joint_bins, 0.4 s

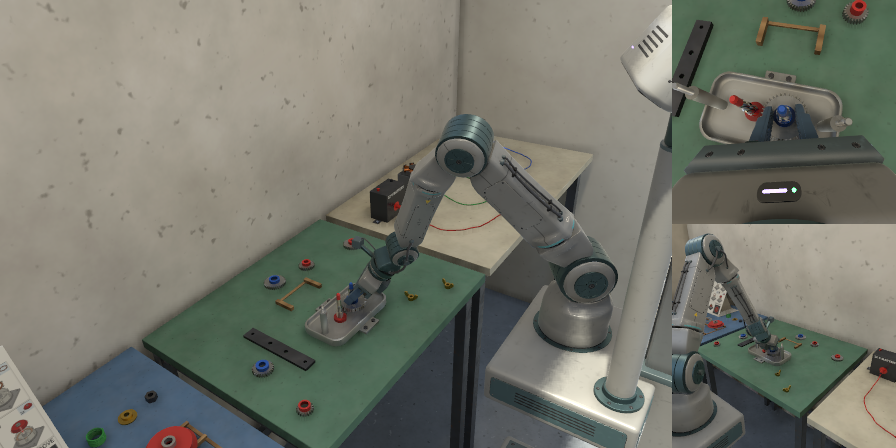R joints -34 36 -24 126 149 23 37, 581 131 53, 60 17 -78, 27 -96 0, 31. Torso joints 559. Base. Camera -165 1069 970, 55 -66 -50, -79 -60 -7

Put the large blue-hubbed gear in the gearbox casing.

127 131 127 128 131 131 126 0 128 128 128 128
